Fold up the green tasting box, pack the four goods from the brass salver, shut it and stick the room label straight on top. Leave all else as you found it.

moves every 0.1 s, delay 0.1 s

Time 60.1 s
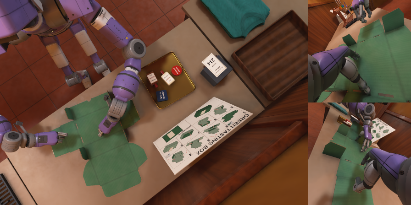C581 R379781247513599501599487507029t516516607i516577608m506543574r490540566e293737289 L441789263500600500566500575096t515513623i524394624m506394625r490460566e477747350

R472528468500498502500 L500511500
R479522476 L500511502
R490512489 L501511502
R498503497499500501500
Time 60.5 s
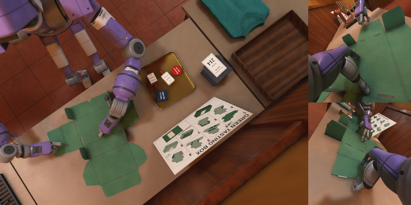C581 R368791236511599502599488509029t516516607i516577608m506543574r490540566e296738288 L441791262499600497566503575096t515513623i524394624m507395624r490460566e477748351

Lt500499501m499498502
hold
R501505499 Lm499498502
R502511499 Lt501498501
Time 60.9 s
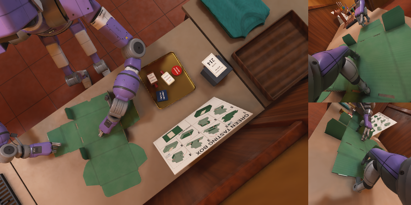C581 R368791236511599501599489509029t516516607i516577608m506543574r490540566e296738288 L441791262499600497566503575096t515513622i524394624m507395625r490460566e477748351

R504513500 Lm499497501
R506507501
R507503502 Lt500497501m499497501
R507503503 L500511501m499497501
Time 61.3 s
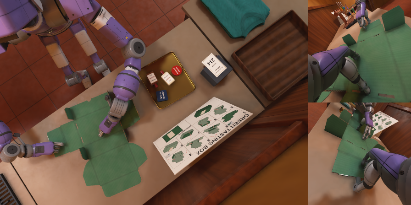C581 R370795236511599501599489509029t516516607i516577608m506543574r490540566e298740288 L441791262499600497566503575096t515513623i524394624m507395625r490460566e477749351

R507503502 Lm499496501
R506503502t501502500
R505501502 Lm498495501
R505498502t502503499 Lt501497501
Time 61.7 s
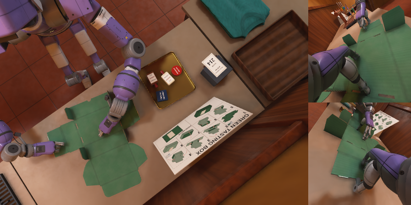C581 R370794237510600500599490509031t514514608i516577608m506543574r490540566e298740288 L441791262499600497566503575096t515513623i524394624m507395625r490460566e477749351

R506495501t503504499
R507491501t503504498
R508488502t503505497 Lm499494500
R509486503t503506497
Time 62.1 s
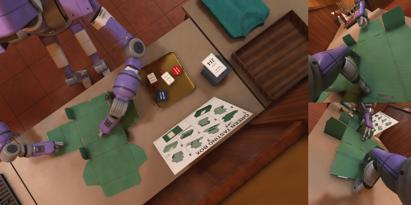C581 R371792237510599500599490509032t515513608i516577608m506543574r490540566e297740288 L441790262499600497566504575096t514513623i524394624m506395626r490460566e477749351

R511485504 Lt502496501m499494500
R514484505t502506496
R516485506t502507496
R517487506t501506496 Lt503497501m500494500
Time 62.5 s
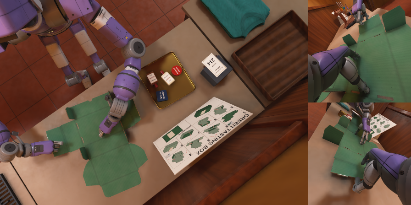C581 R373785238510600500599490509030t517516607i516577608m506543574r490540566e297737287 L441791262499600497566503575096t514512623i524394624m505394626r490460566e477748351

R518490507
R518494507 Lm501495500
R514498505t499501499
Rt498499500 Lt503497501
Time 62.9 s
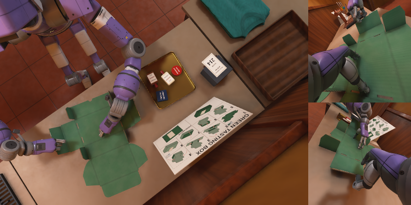C581 R379779240510599501599490509024t518521605i516577608m506543574r490540566e298736286 L441791262499600497565503576096t514512623i524394624m505393625r490460566e477748351

R497504497t498497501 Lm501496500
R484504492501500498500t498497501
R476505488501500497500t498497501e488495505 Lt503498500
R474507487500500496500t499497501
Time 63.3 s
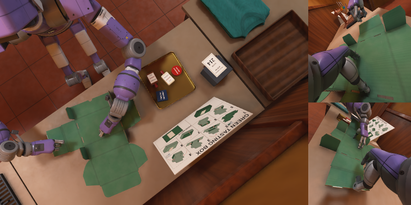C581 R375779239512599501599488509026t516519606i516577608m506543574r490540566e297736286 L442791262499600497565503576096t515512623i524394624m506393625r490460566e477748351

R480514490500500495500t500498501 Lt503497500m501497500
R491522495501500495500 Lt503496501
R498528498501500495500
R500530499500500494500
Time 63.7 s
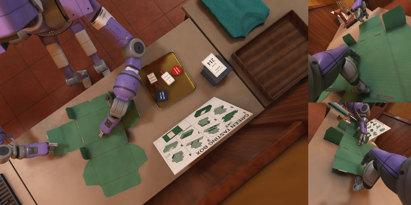C581 R369786236519598502598481509029t516517607i516577608m506543574r490540566e294737288 L442791262499600497565503576096t515512622i524394624m506392625r490460566e477748351

R499523499500500495500 Lt503496501
R500511499 Lm501498501
hold
hold
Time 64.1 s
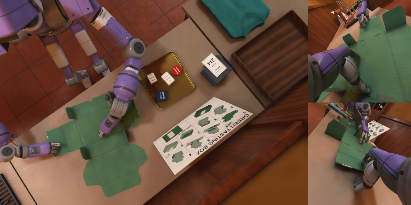C581 R369793236524597502597476509029t516517607i516577608m506543574r490540566e296742290 L442791262499600497565503576096t515512622i524394624m506393625r490460566e477748351

hold
hold
Lm501499501
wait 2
Lm500499502
hold
Lm500499502
R507501503 Lm501499501
R517500508500501500500
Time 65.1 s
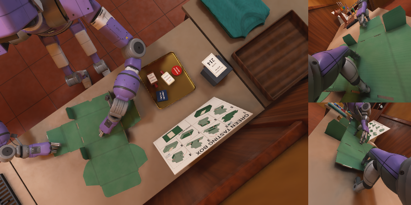C581 R369793236524597502597476509029t516517607i516577608m506543574r490540566e296742290 L441790262499600497565503576096t516511622i524394624m506394626r490460566e477748351

R522489509
R521472508501501500500 Lt501496501
R520459508 Lm501499500
R523455509e499484491
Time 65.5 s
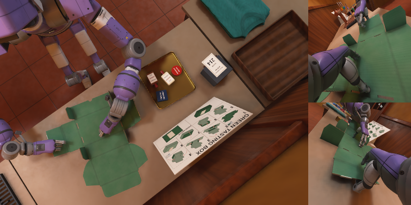C581 R377788239524597502597476508029t516516607i516577608m506543574r490540566e296741290 L441790262499600497565503576096t516511622i524394624m506394626r490460566e477748351

R528459511500500501500
R535462513500500502500
R542470517500500504500
R545479518500500505500t500500499 Lt500496501
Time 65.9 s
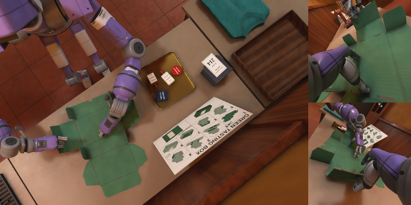C581 R389769245522597502597478507029t516516607i516577608m506543574r490540566e299736285 L441791262499600497565503576096t516511622i524394624m506393625r490460566e477748351

R548488519500500505500
R548498518500500505500
R536502514
R515501505
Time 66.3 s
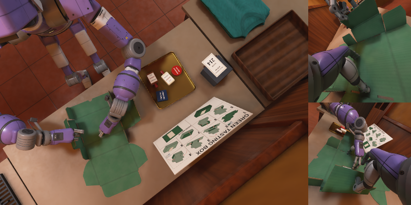C581 R409764253515599501599485508029t516516607i516577608m506543574r490540566e314736278 L441791262499600497565503576096t516511622i524394624m506393625r490460566e477748351

R499491498499501501500
R491479495499502504500
R486474499500501505500e493481494
R482477506500499505500
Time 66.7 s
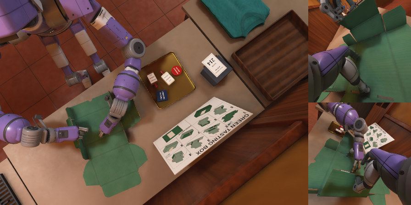C581 R411759254511599500599489506029t516516607i516577608m506543574r490540566e316734276 L441791262499600497565503576096t516511622i524394624m506393625r490460566e477748351

R477484517500496504500 Lt500497500
R474492526500493502500
R481498521501494501500 Lt499496501m502500502
R492500508501497501500 Lt499497501
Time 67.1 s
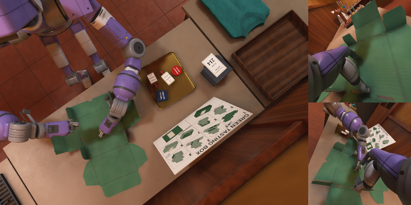C581 R401752261506600500599494512029t516517607i516577608m506543574r490540566e309729277 L441791262499600497565503576096t516511622i524394624m506393625r490460566e477748351

hold
hold
hold
Lt499496501
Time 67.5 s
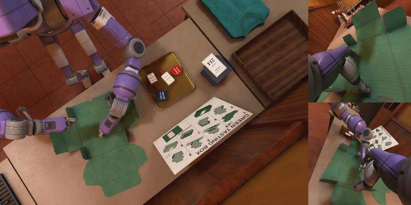C581 R399752263505600501599495514029t516517607i516577608m506543574r490540566e307729277 L441790262499600497565503576096t516512622i524394624m506394626r490460566e477748351

Rt500499502i500502503m500500502
Rt502495509i500508511m499502514
Rt502486515i502518516m499512534
Rt500478514i505522512m499542546 Lm501499500
Rt498478507i506515505m501552534
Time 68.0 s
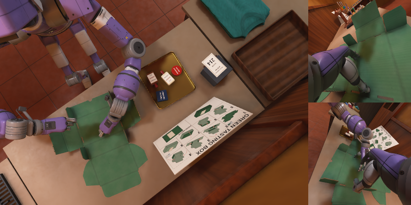C581 R399752263505600501599495514042t518510617i516588620m505545592r490540566e307729277 L441790262499600497565503576096t516511622i524394624m506394626r490460566e477748351

Rt500486501i505505501m501542514
Rt499494499i503503499m501526501
hold
Lt499497500
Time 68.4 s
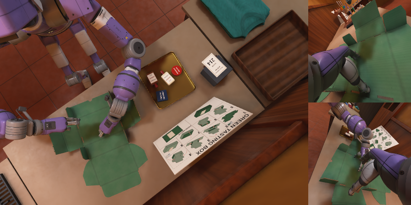C581 R399752263505600501599495514096t517488623i523603625m506600626r490540566e307729277 L441791262499600497565503576096t515511622i524394624m506393625r490460566e477748351

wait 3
Lm502500502
hold
hold
Lt498497501
Rt500501500i500501499m500499500
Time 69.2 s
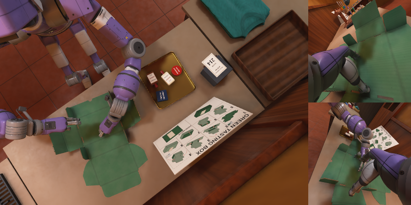C581 R399752263505600501599495514096t516488623i523602626m506606625r490540566e307729277 L441790262499600497565503576096t515511622i524394624m506393626r490460566e477748351

R498503504497498499500t499504501i500497500m500495500
R495505510494496499500t499506501m500495500
R492507514492495499500t500508501i501501499m500495500
R492508515491495499500t500507500m500495500
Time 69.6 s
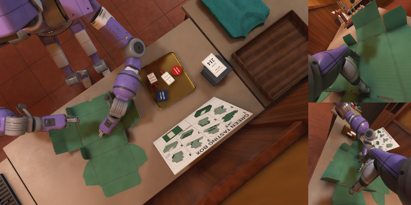C581 R398753266506600495598495518091t515493624i523595627m506602625r490540566e305729278 L441790262499600497565503576096t515511622i524394624m506394626r490460566e477748351

R492508514491495498500t500505500m500495500 Lm502499500
R492508514491495498500t500505500i500507498m500495500
R492508514491495499500t500506500i500509497m500495500
R492509514492495499500t500506500i500508498m500495500
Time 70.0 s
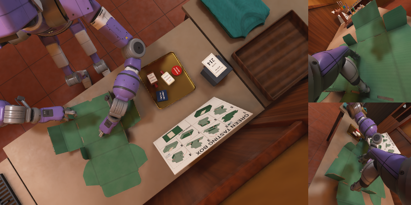C581 R394756272509598481596496526081t515501624i523597627m506595625r490540566e298729282 L441791262499600497565503576096t515511622i524394624m506394625r490460566e477748351

R492510514492495499500t500505500m500495500
R492511513491496499500t500505500m500495500 Lm501499501
R493513512491496498500t500505500m500495500
R494515511492496498500t500505500m500495500
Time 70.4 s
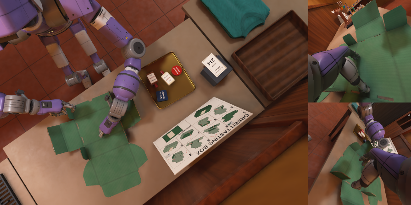C581 R391760278513594469594498533074t515507624i524603625m506589625r490540566e292729286 L441791262499600497565503576096t515511622i524394624m506394625r490460566e477748351

R495516508493497498500t500504500m501495500
R496517507493498498500t500504500m501495500 Lm502499501
R498516504494498499500t500503500m500495500 Lt499497500
R499516502496499499500t500503500m500495500
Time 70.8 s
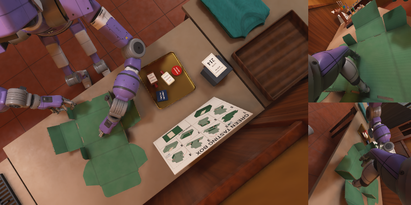C581 R389767282517590459593499537065t515513624i524603625m507582625r490540566e287730291 L441791262499600497565503576096t515511622i524394624m506394625r490460566e477748351

R499515500497500499500t500503500m500495500
R500514499497500499500m500495500 Lt499496501
R500514499497500499500t500502500m500495500
R500515499497500499500t500502500m500495500
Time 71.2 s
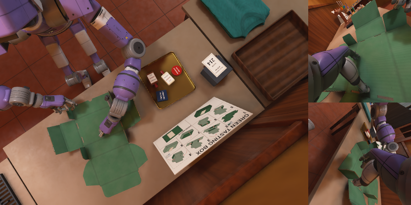C581 R389773282518587455593500538059t515516624i524603625m506576625r490540566e285732294 L441791262499600497565503576096t515511622i524394624m506393625r490460566e477748351

R500515499497500499500t500502500m500495500
R501514499497500498500t500502500m500495500 Lm502500502
R501510499t500502500m500495500
R500505499t500502500m500495500
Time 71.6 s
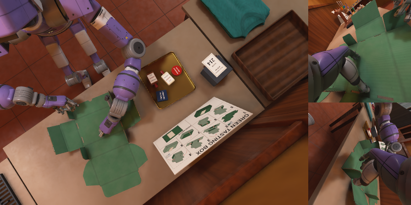C581 R389779282520585451593500538054t515518624i524603625m506569625r490540566e284735296 L441790262499600497565503576096t515511622i524394624m506394625r490460566e477748351

Rt500502500m500495500
Rt500502500m500495500
Rt500502500m500495500
Rt500502500m500495500
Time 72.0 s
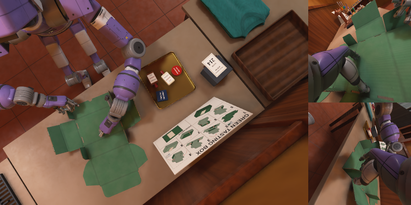C581 R389779282520585451593500538048t515520624i524603625m506563625r490540566e284735297 L441790262499600497565503576096t515511622i524394624m506394626r490460566e477748351

Rt500503500m500495500 Lm501499500
Rm500495500
Rt500503500m500495500
Rt500503500m500495500
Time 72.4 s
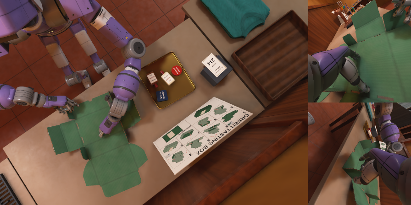C581 R389779281520585451593500538042t515523624i524603625m506557625r490540566e284735297 L441791262499600497565503576096t515511622i524394624m506394625r490460566e477748351

Rm500495500
Rt500503500m500496500
Rt500503500
Rt500503500
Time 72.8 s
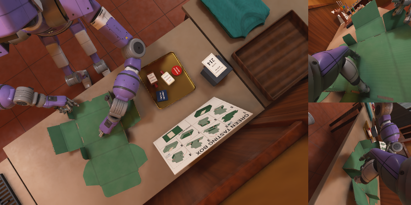C581 R389779281520585451593500538036t515526624i524603625m506551625r490540566e284735297 L441791262499600497565503576096t515511622i524394624m506393625r490460566e477748351

Rt500503500
Rt500503500 Lm502500501
Rt499503500
Rt499503500
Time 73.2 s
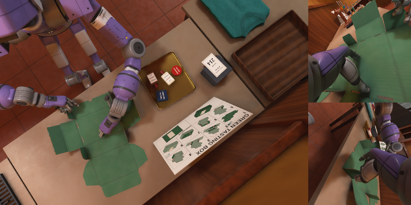C581 R389779281520585451593500538032t516530624i524603625m506550625r490540566e284735297 L441791262499600497565503576096t515511622i524394624m506393625r490460566e477748351

R501499495504500502500t500503500
R503496490512500505500t500503500
R505494487517500507500t500503500e517493480
R506493486518499508500t500503500
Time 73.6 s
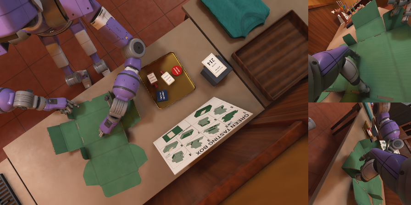C581 R389778279516591461593500537029t515533624i524603625m506550625r490540566e286735294 L441791262499600497565503576096t515511622i524394624m506393625r490460566e477748351

R506494486518499508500t500501500 Lm502500502
R507495486518500507500t501515494i500492502m499491495r500500499
R506497486518501507500t504531485i499482504m498484490r500500497 Lt500496501
R506498486518500507500t505539477i499477503m497479485
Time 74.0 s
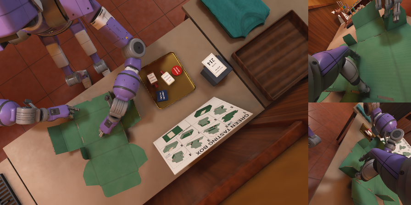C581 R392776275506599486592500538021t516537623i523597627m507550625r490540565e295734286 L441790262499600497565503576096t515511622i524394624m506394626r490460566e477748351

R506498485518500508500t505536479i499484501m497478485r500500497
R506500484517500508500t504533481m497476484r500500497
R507501484517501507500i500497500m496474483
R507502484517501507500i500498500m496473483r500500497 Lt499497501m502501500
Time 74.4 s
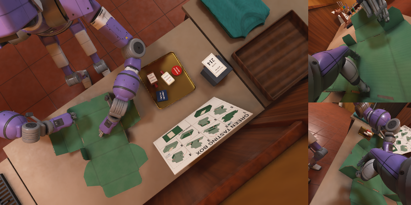C581 R393776270495599513592500539009t516541622i522577629m507552626r490540561e307735280 L441790262499600497565503576096t516510623i524394624m506392626r490460566e477748351

R507504484517501508500t504533481i500498500 Lm502502500
R506506483517501509500t504536480i500495498m495471482r500501497
R506509482517501509500t504546478i499488494 Lt499499500m502503501
R507513481517501508500 Lm501504501
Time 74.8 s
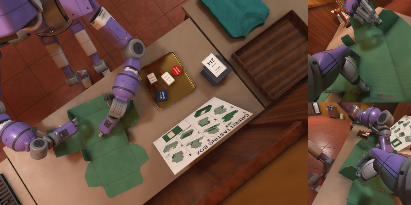C581 R396776265485591539592499539005t516542623i522571628m507553627r490541558e320736276 L441790262500600498565502576096t515509623i524394624m506391625r490460566e476748350

R507517481514501508500t504543478i500496497m494467478r500501499 Lm501505501
R505520482511501507500i500501500m494463475
R503518488507500506500 Lt500499500m501506502
R500513495m493460473r500501499
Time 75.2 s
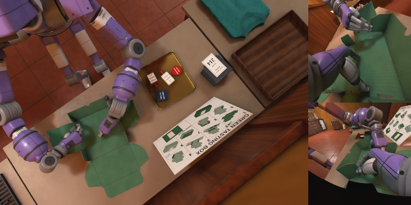C581 R399779258479580557592497538000t517550624i522566624m508561630r490542557e340734274 L441791262500600498565502576096t515509623i524394624m507391624r490460566e476748350

Lm501507502
Rt504535479i500499500m493459472
Lt500498501m501508502
Lm501508502
Lm501509502
Rt502520491m496474488 Lt500498500
Rt500502499i500501500m500497499 Lt500499500m501510502
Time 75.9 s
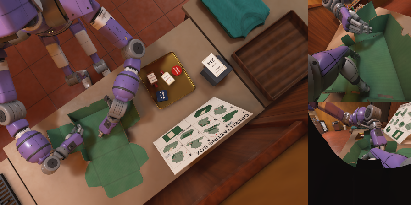C581 R399780257478579558592498539000t517551623i522566624m509561630r490543556e345733274 L441791262499600498565502576096t515509623i524394624m507391625r490460566e476748350

Rt500499500m500501500
R497508500499501502500t500499500i500502500m500501500 Lt500498500
Rt499498500i500502500m499501499 Lt500497501m501511503
R500502499t499492500i500506501m499504498r500499502
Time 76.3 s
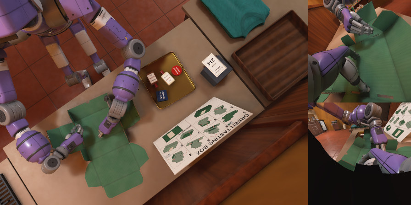C581 R399782258477579557592499538001t517549624i523568624m508563631r490543556e345734274 L441791262499600498565502576096t516510622i524394624m507392625r490460566e476748350

Rt499481500i500512501m499506496r500499505
Rt499480501i501513501r500499505 Lm500511502
Ri501508500m499502497r500499506 Lt499498500
Rt499493500i501502500r500499505 Lm500512502
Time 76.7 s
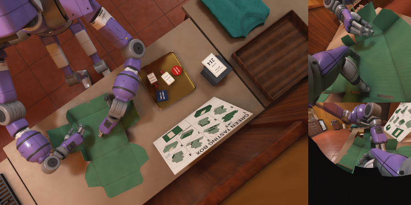C581 R399782257477579557593500538029t516531624i523581625m507569627r490542561e344734274 L441790262499600498565502576096t516510623i524394624m506392625r490460566e476748350

R502500497497500499500i500498500m499499499r500499504
R504497491490500496500i500497500 Lt500497501
R505495487485500494500i500496500
R505495486484500493500i500496500 Lm501513502
